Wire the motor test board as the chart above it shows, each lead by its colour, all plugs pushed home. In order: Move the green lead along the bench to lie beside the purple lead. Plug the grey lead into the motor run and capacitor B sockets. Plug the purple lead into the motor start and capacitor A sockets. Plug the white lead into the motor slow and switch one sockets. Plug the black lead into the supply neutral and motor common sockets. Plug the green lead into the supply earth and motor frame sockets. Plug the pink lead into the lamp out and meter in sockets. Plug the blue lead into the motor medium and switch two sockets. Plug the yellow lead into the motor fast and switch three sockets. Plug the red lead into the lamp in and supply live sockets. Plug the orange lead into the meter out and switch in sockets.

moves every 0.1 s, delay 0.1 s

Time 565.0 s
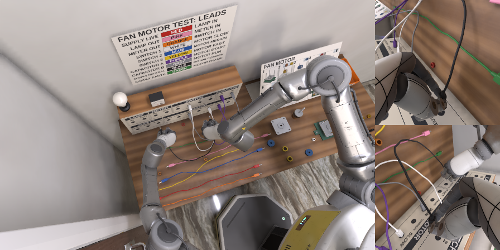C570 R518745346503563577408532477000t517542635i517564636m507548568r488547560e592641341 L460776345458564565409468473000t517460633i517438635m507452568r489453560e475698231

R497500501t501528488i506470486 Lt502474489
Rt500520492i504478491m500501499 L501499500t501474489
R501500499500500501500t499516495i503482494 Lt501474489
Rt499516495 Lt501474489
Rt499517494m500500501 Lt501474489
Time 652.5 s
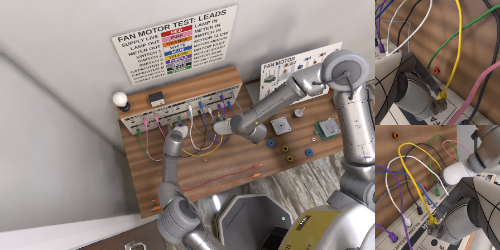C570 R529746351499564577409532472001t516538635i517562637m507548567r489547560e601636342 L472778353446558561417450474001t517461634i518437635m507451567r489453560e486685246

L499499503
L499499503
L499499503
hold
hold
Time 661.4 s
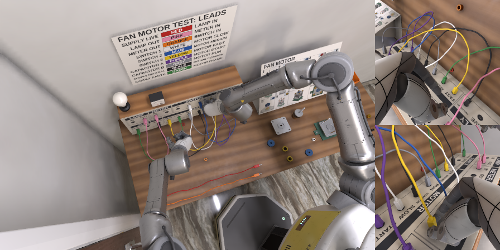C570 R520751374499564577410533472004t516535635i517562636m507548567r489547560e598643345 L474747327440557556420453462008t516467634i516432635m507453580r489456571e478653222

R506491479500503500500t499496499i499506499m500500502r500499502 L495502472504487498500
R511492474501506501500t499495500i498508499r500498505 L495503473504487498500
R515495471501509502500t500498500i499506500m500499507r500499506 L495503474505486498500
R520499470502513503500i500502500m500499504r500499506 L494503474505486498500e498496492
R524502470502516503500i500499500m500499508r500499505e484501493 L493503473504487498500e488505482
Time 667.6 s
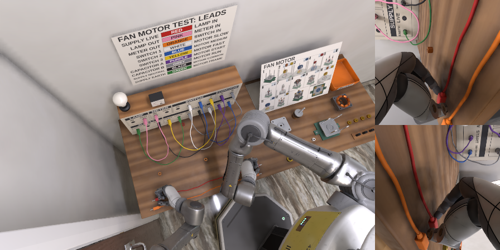C570 R577791303571567523470500595009t516533635i516569636m507547580r489544571e551691321 L456791266429567478529500404008t516467634i516432635m507453580r489456571e464691205

Ri500499500
Rt500503500i500498500
Rt501506500i501494500 Lt500497501i500503500
Li501506500e498505497
Rt501507499i501493499 Lt501496500i501507499
Rt501508499i501492499 Lt501494500i501507500
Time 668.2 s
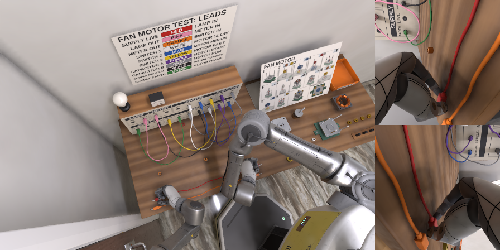C570 R577791303571567523470500595006t516535635i516567636m507547580r489544571e551691321 L456791266429567478529500404006t516465635i517434636m507453580r489456571e463692204

Li501507500
Rt501507498i501495498 Lt500494498i501507497
Rt502518493i503484493m500500497r500500498 Lt501483493i503518492m500500497r500500498
Rt503529488i505475488r500500497 Lt503472488i505527486r500500497
Rt504532486i505473487m500500496r500500497 Lt503471487i506528486m500500496r500500497
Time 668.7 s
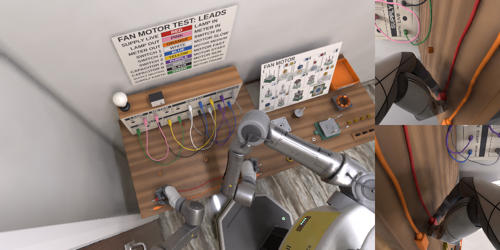C570 R577791303571567523470500595001t516537635i517561635m507547579r489544570e551691321 L456791266429567478529500404000t516462634i517438636m507453578r489456570e463692204

Rt504531486m500500497r500500497 Lt503471488i506529486m500500497r500500497
Rt503531487m500500497r500500497 Lt503472488m500500497r500500497e499506497
Rt504530487m500500497r500500497 L501499500t502474490i505526488m500500497r500500497e499508494
R501498500500498500500t504530487m500500497r500500497 L501495500t503471488i506529486m500500497r500499497e498505493
R501495499500496500500t504530487m500500497r500501497 L502490500t503474489i505526488m500500497r500499497e498502492
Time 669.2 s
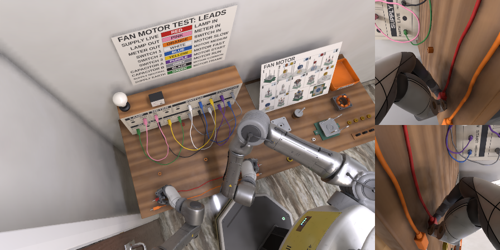C570 R577791303571567523469500595000t517538634i518561635m507547574r489544565e551691321 L456791266429567478530500404000t517462634i517439635m507452574r489456565e463694202

R501488499500494500500t503523491i503480492m500500497r500501497 L503481501500501500500t501482494i503518493m500500497r500499497e497497488
R500482499500492500500t502520493i502483494m500500497r500501497 L502472501499502501500t501487496i502514495m500500497r500499497e497494483
R499477498500490500500t502514496i501488496m500500497 L502469502497505501500t501487496m500500497
R496472499500488500500t501514496m500501498r500501499 L501467504496508502500t501486496m500499497r500499499e499482487
R492469500500487500500t502513496m500501498r500502499 L500467507495512503500t501485495i503515494e500477488
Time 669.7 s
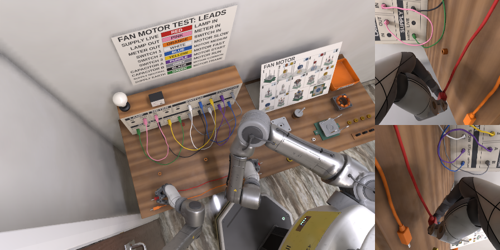C570 R575782303567567533455500589000t517539634i518563636m507547569r489545561e550684318 L457778267427566480524497403001t516462634i517438636m507452569r489454560e462690195

R489467501500486500500t502514495 L499467507494515504500t501482494i503518493e502470491
R486465502500486500500t502517494i502484493 L499467507493516504500t502479492i504521491e504464494
R484464502500486500500t502520493i502481492 L499467508492516504500t502476491i504524490e505462494
R483466503500486500500t503522491i503478490 L499469509492515503500t503473489i505526488e506466493
R481468505500487500500t503525489i505476489 L497471511493516503500t503471487i503529485e507471493
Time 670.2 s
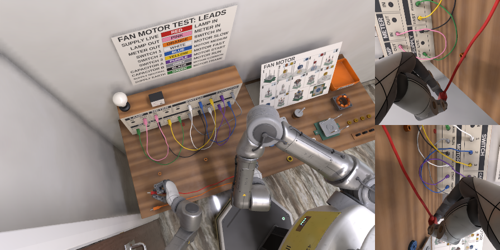C570 R567764305555567549433500574000t517539634i517562635m507548567r489547560e551664313 L455761272419558495496485401000t517462634i520439636m507451568r489454560e463673189

R478471509500487500500t503528488i505473488 L495475516493516504500t503471487
R477475512501486500500t504529488i506472487 L494480520492516504500t503471488i505529486
R475481516500486501500t504529488 L493484525492516503500t503472488
R472484519500486501500t504529487 L491486528493516503500t503471488
R471486521500486500500t504529487 L491488529493516503500t503471488
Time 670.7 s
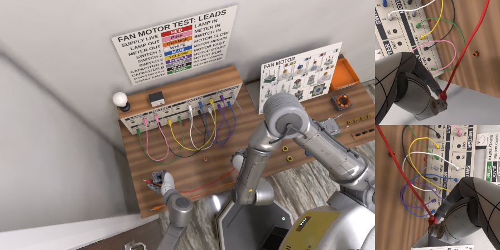C570 R553750312541567562416500555000t517539634i517562635m507548567r489547560e560646314 L452750283416552512469470410000t517461634i519439636m507451567r489454560e466660189

R471487522500486500500t504528487 L491489528493516503500t504471488
R471487522500486501500t504528487 L491488528493516504500t504471488
R471488522500486501500t503528488 L491487528493517504500t504471488
R471489522500486501500t503528488 L491487528493516503500t504471488
R470490521500486501500t503528488 L491488528493516503500t504471488
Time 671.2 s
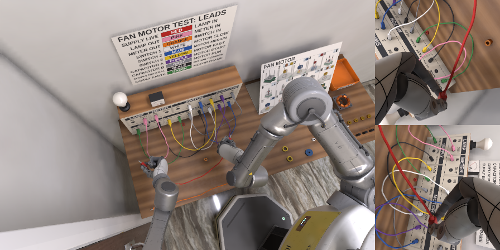C570 R535743324524566571405501531000t517539634i517562635m507548567r489547560e571636320 L446744300419549531446456428000t517461634i518439636m507451567r489454560e470653197

R469492518499485501500t503528488 L491492529492516504500t504471488
R468495515499485501500t503528488 L490496528492516504500t504471488
R466499512499486501500t503528488 L490500528493516503500t504471488
R464503509500486501500t503528488e499507506 L490506527493516503500t504471488
R463505507500486501500t503528488e495510505 L489510527493516504500t504471488
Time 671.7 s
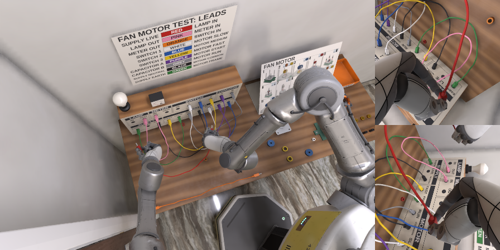C570 R516741333504567574400501505000t517539634i517562635m507548567r489547560e578634325 L441742316428550548431443455000t517461634i518439636m507451567r489454560e476649212

R463507505499486501500t503528488e494513507 L489510528494515504500t504471488
R463507505499486501500t503528488i506472486e494514507 L490512528495511503500t504471488
R465507505499486501500t503528488e494515506 L491512529496508502500t504474489i504526487r500499500e504534532
R470506504499488501500t503528488 L492511528498505501500t504477491i503524490e502538527
R476505503499490501500t503528488 L493510524t504480492i503521491e502537522
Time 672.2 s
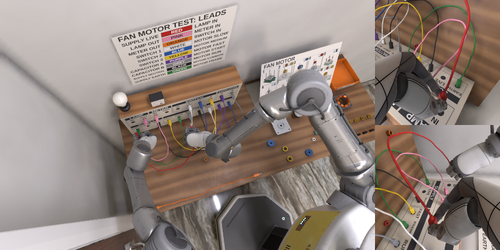C570 R497744337487567574402501482000t517539634i517562635m507548567r489547560e575639327 L436748332436551558427436476000t517461634i518439636m507451567r489454560e479661229

R483503502499493501500t503528488 L495508517t504481493i503519492e502532517
R490503501499495501500t503528488 L498504510t503485495i502517494e501524511
R496501500t503525490i505475488 L500500505t503487496i502514495
Rt501517494i503482493 L501500500500500501500
Rt501512496i502487495
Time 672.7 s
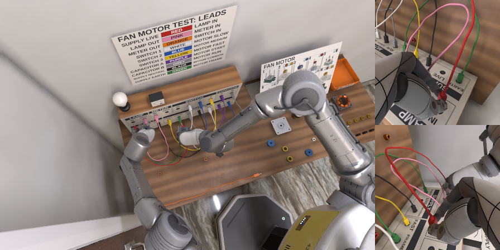C570 R487746338478567571404500471000t517539634i517562635m507548567r489547560e574642328 L433752341437551558427436478001t516462634i517438636m507451567r489453560e480673236

Rt501513496
Rt501514496
Rt501514496
Rt501514496
R501499499t501514495
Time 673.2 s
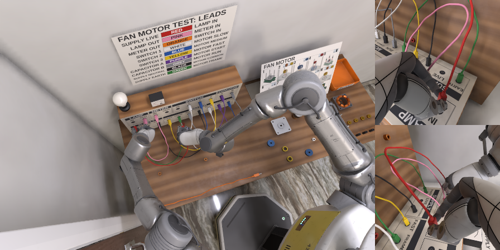C570 R487746338478567571404500471001t516538635i517562635m507548567r489547560e574642329 L433752341437551558427435478001t516462634i517438636m507451567r489453560e480673236

Rt501514495 L502498498
Rt501514495
Rt501514496
Rt501514496 L501499499
Rt501514496 L500499500
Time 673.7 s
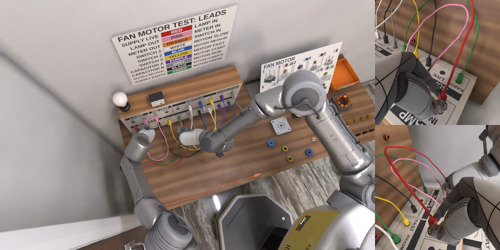C570 R487746338478567571404500471001t516538634i517562635m507548567r489547560e574642328 L433752340437551558427435478001t516462634i517438636m507451567r489453560e480672235

Rt501514495 L499500502
Rt501514495 L499500503
Rt501514495 L500499503e499517505
Rt501514496 L500499503e500516504
Rt501514496 L499499503e502514505
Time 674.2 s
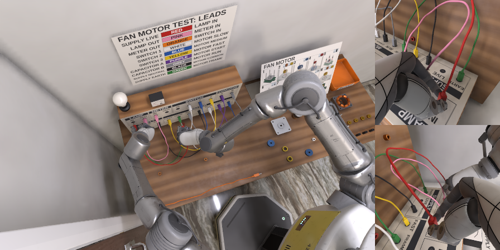C570 R487746338478567571404500471001t517538634i517562635m507548567r489547560e574642328 L432753342437551558427435478001t516462634i517438636m507451567r489453560e480675236

Rt501514496 L500498503
Rt501514495
Rt501514495
Rt501514495
Rt501514496
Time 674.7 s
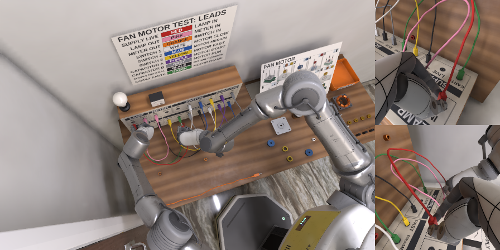C570 R487746338478567571404500471001t517538634i517562635m507548567r489547560e574642328 L432752343437551558427435478001t516462634i517438636m507451567r489453560e480677237

Rt501514496 Lt503485495i503516494
Rt501514496 Lt503482494i503519493
Rt501514495 Lt504479492i504521491
Rt501514495 Lt503482494i503518493
Rt501514495 Lt504479493i504521491
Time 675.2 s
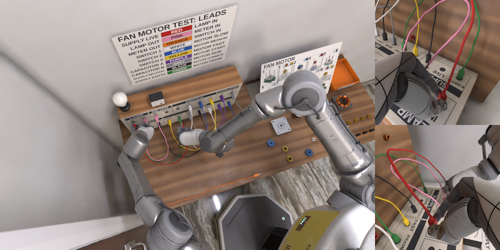C570 R487746338478567571404500471001t516538634i517562635m507548567r489547560e574642328 L432752343437551558427435478001t517462634i518439636m507451567r489453560e480677237

Rt501514496 Lt503487496i502514495
Rt501514496 L501499500
Rt501514496 L501500503t503487496
Rt501514495 L499500506t503486495i501515494
Rt501514495 L499499508t504483494i502518493e504523510
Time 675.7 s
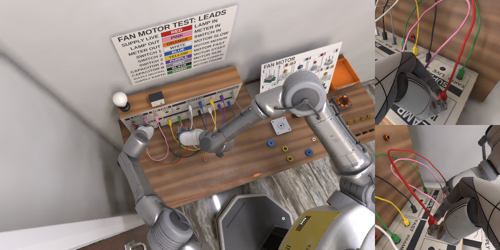C570 R487746338478567571404500471001t516538635i517562635m507548567r489547560e574642328 L432752344437551558427435478001t516462634i518438636m507451567r489453560e480678238

Rt501514495 L499499507t504480493i503521491
Rt501514496 L498499507t504477491i504523490
Rt501514496 L499499507t505475490i505525488
Rt501514496 Lt505472489i505527487
Rt501514496 Li505527487
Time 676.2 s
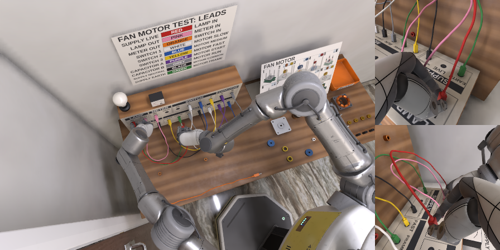C570 R487745338478567571404500471001t516538634i517562635m507548567r489547560e574643328 L431752346437552558427436478000t517462634i517439635m507451567r489453560e482683241

Rt501514495
Rt501514495
Rt501514495
Rt501514496 Lt502486496i502514495
Rt501514496 L500499502t500499500i500501500e501513503
Rt501514496 L500499501500500500500t500501500i500499500
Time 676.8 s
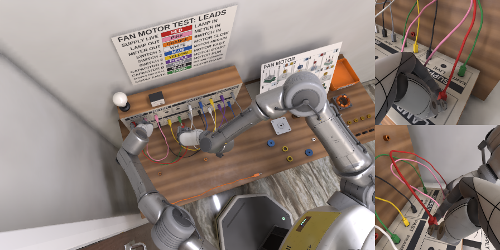C570 R487746338478567571404500471001t516538634i517562635m507548567r489547560e574643328 L431752346437551558427436478001t517462634i518439635m507451567r489453560e482684241

Rt501514495 L500499500
Rt501514495 L503498497t500501499i500500499
Rt501514495 L505497494t500501500
Rt501514496 L508494490t499504500i499495500m500500501
Rt501514496 L511489485t499505500i499493500m500500502r500502505
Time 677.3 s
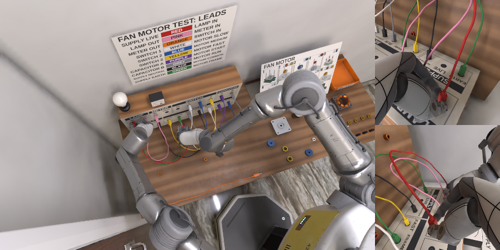C570 R487746338478567571404500471001t516538634i517562635m507548567r489547560e574642329 L431752346437551558427435478005t516465634i518437635m507451567r489453560e480682239

Rt501514496 L512484479t500503500i499493500m500502508
Rt501514495 L512477474i499497500m500501505r500501506
R498499499t501514495 L509470470t500499500i499500500m500501507r500501506
R493499498t501514495 L506464469i500502500m500500506
R484499495t501514496 L504461468r500501504
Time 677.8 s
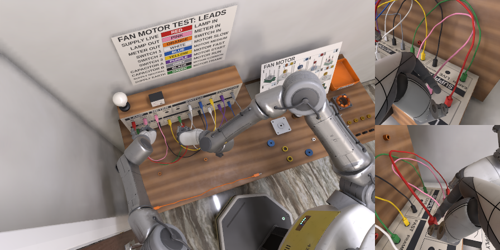C570 R487746338478567571404500471001t516538634i517562635m507548567r489547560e574643328 L436742334437551558427435477011t515468634i516429635m507453574r489455568e476665226

R472500492t501514496 L503460468
R462500490t501514496 L502460467m500500501
R454499489t501516495i503485495 L501460467e498481467
R450499488t501519493i503483493 L502461470
R449499487t502521492i504480492 L501465473e499489472
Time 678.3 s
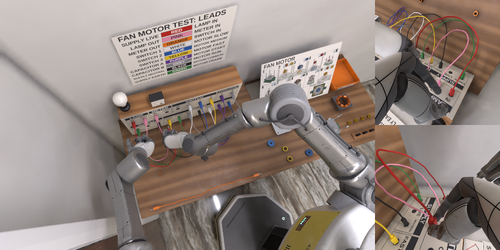C570 R469746335479567571404500471001t516538635i517562635m507548567r489547560e562647318 L437721317437551559427435477010t516468634i517431635m507453580r489456571e475647207

R453501489t502524491i504477490 L502472479
R458506492500499501500t503526489i504474488e479540490 L502480485
R468516498t503529488i504472486e485549505 L502489492
R478527506t503529487e489554511
R489535512t503529487 L502498501500500500500
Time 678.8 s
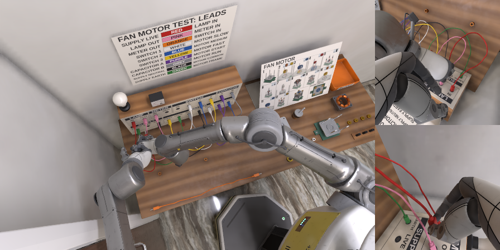C570 R445749330479567571404501471000t517539634i517562635m507548567r489547560e550664310 L437708306437551558427436478010t516468634i517431635m507453580r489456571e476641196

R498540514t503529488
R504539514t503529487
R508536515t503530487
R510531516t503527489i505475489 L502499500
R510524517t502524491i504478491
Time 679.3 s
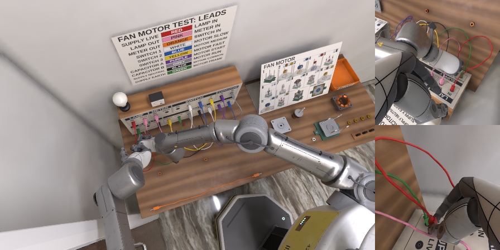C570 R442770337479567571404500471000t517539634i517562635m507548567r489547560e547683312 L437708306437551559427436477010t516468634i517431635m507453580r489456571e476640195

R508516514t501516495i502486495
R505508510t501514495i502487495
R503502506t501514495i502486495
R504500502t501515495
Rt501515495
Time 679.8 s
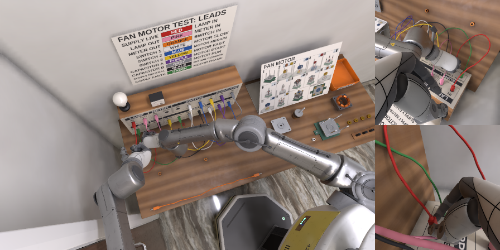C570 R444778344478567571404500470000t517539634i517563635m507548567r489547560e548690315 L437708307437551558427436478010t516468634i517431635m507453580r489456571e476640195

Rt501515495
Rt501515495
Rt501515495
Rt501515495
R504499499t501515495
R505499499t501515495 L503499501
R504498499t501515495
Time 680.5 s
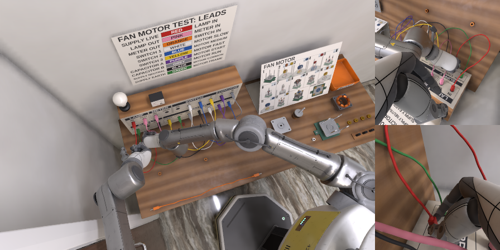C570 R445778344478567571404500470000t517539634i517563635m507548567r489547560e548690315 L437708307437551558427436478010t516468634i517431635m507453580r489456571e476640195

Rt501515495
Rt501515495
Rt501515495
R503499501t501515495
R503498504t501515495
R502498505t501515495
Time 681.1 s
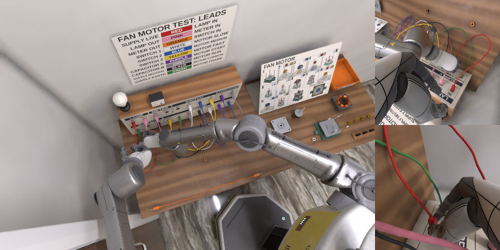C570 R445778344478567571404500470000t517539634i517563635m507548567r489547560e548689315 L437708307437551559427436478010t516468634i517431635m507453580r489456571e476640196

R502499505t501515495
R501499504t501515495
R501498504t501515495
Rt501515495
R503499501t501515495
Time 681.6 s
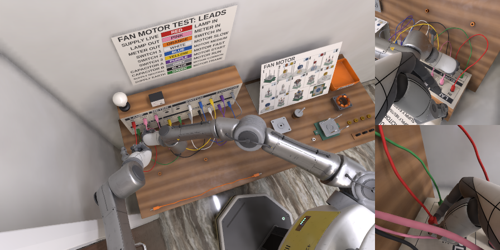C570 R444778347478567571404500470000t517539634i517563635m507548567r489547560e548691315 L437708307437551558427436478010t516468634i517431635m507453580r489456571e476640196

Rt501515495
R504499500t501515495
Rt501515495
Rt501515495
Rt501515495
R502499503t501514495
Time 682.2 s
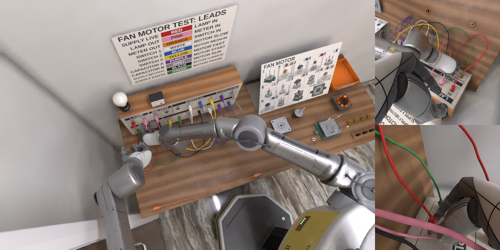C570 R444778347478567571404500470000t517539634i517563635m507548567r489547560e548691315 L437708307437551558427436478010t516468634i517431635m507453580r489456571e476640196

R501499507t501514495
R501499509t502517494i503484494
R501499509t502520493i503481493
R501499509t502523492i504478492
R502499509t503525490i505476490
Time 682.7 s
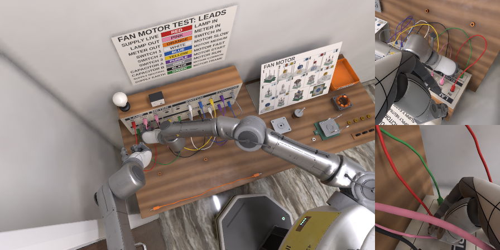C570 R443778349478567571405500470000t517539634i517562635m507548567r489547560e549694316 L438708307437551559427436477010t516468634i517431635m507453580r489456571e476641196

R502500508t503528489i505474488
Rt503529488i505472487 L501499501
Rt503529487
Rt503529487i505473487
Rt503529487
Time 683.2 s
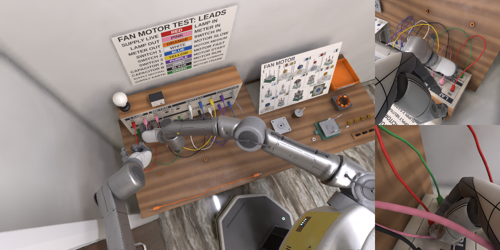C570 R442778350478567571405500470000t517539634i518561635m507548567r489547560e549695317 L438708306437551559427436477010t516468634i517431635m507453580r489456571e476641196

R503500504t502522491i503480491m500500502r500499502
R503500503t500507497i500494497m499499508r500498505
R503499502t499496500i499505500m499499507r500497509
R504498500500500500500t499494500i499508500m500499509r500499508
R505497496t499494501i499508501m500500506r500499508
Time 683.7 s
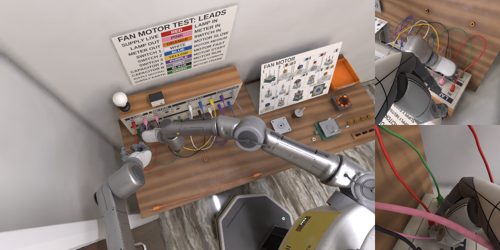C570 R442777351478567571404500470003t516537634i517564635m507547574r489544567e549695316 L437708307437551559427436478010t516468634i517431635m507453580r489456571e476641196

R506495491t499495501i499504501m500499504r500499506
R508489484t500498500m500500502r500499505
R510483479t500501500i500499500r500500501
R512475475t500501500r500500499
R514469472r500500497
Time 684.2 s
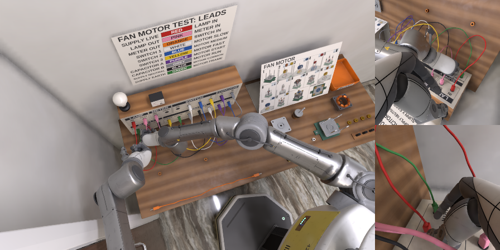C570 R444772344478567571405500470010t515532634i516569636m507547580r489543574e549686315 L437708307437551559427436478010t516468634i517431635m507453580r489456571e476640196

R515464470500501499500
R518463471500502499500
R525470474500505499500 L502501501501499500500
R532479478500509499500 L503505501502498499500
R540489482500513499500 L505511503503495497500
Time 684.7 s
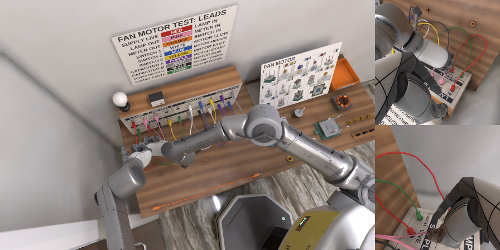C570 R454755329481567572403500474009t516532634i516569636m507547580r490543572e551664313 L438709307437551558427436476010t516468634i517431635m507453580r489456571e476641196

R546496485500516499500 L506518505505492496500
R550499486500517499500 L507525506507490495500
R551500486500517499500 L508529505509488494500
R551501486500517499500 L509531503510487493500
R552501485500517498500 L509531501509486493500
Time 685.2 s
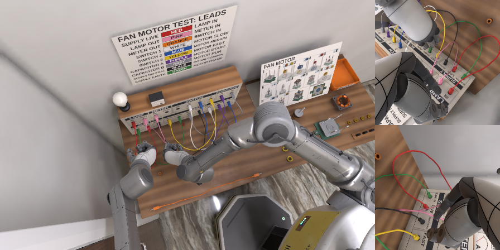C570 R479753320501568574400499502009t516532635i516569636m507547580r490543572e554652310 L440722310432551552427448456010t516468634i517431635m507453580r489456571e474645197

R551501485501518498500e497493487 L508530499509486493500
R551501486501518499500e496496487 L508529497508486493500
R551501486501518499500e497498490 L508529494508486494500
R551502487500517498500e497500493 L508528493508485494500
R551504487500517498500 L507528490507485494500
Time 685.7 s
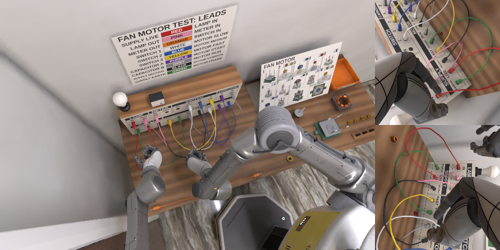C570 R507754312523567570405499532009t516532635i516569636m507547580r490543572e554648304 L443738307426554541437466430010t516468634i517431635m507453580r489456571e472650200

R551506487500518499500 L507527488507485495500
R550510487500518499500 L507526485507484495500e494517503
R550512487501518498500 L507526483506484495500e491522498
R550514487501517498500 L507526481505484496500e489527494
R549515487500517499500 L507525479505484497500e487532489
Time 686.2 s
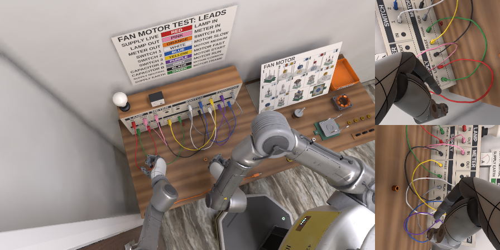C570 R534759304544567560420499560009t516532635i516569636m507547580r490543572e551651301 L446754299422558524458482411009t516468634i517431635m507453580r489456571e469657202

R550515487500518499500 L507524476505484497500e487536485
R550515487500518498500 L507523474505483498500e488538483
R550515488500517498500 L508522471505483499500e489540481
R549515488500517499500 L509520469505483500500e491540481
R545518489500517499500 L510519466504483500500e495534487
